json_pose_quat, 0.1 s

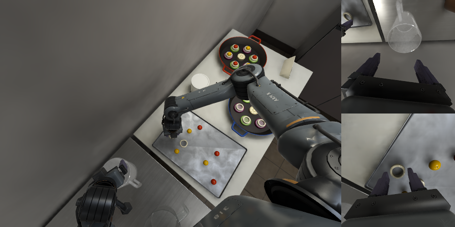R 375 -163 1043, 0 0 -100, -42 -91 0, 51. L 336 144 1291, 42 0 -91, 0 100 0, 94. Base. Head -35 69. Camera 206 -32 1893, 30 -21 -93, -57 -82 0
{"right": {"position": [0.375, -0.163, 1.043], "rotation": [0.001, 0.977, -0.214, -0.001], "gripper": 0.051}, "left": {"position": [0.336, 0.144, 1.291], "rotation": [0.214, -0.001, 0.977, 0.000], "gripper": 0.094}, "base": [0.000, 0.000, 0.000], "head": [-0.612, 1.196]}

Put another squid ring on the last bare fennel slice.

{"right": {"position": [0.374, -0.163, 1.026], "rotation": [0.001, 0.977, -0.212, 0.001]}, "left": {"position": [0.335, 0.144, 1.291]}, "head": [-0.610, 1.196]}
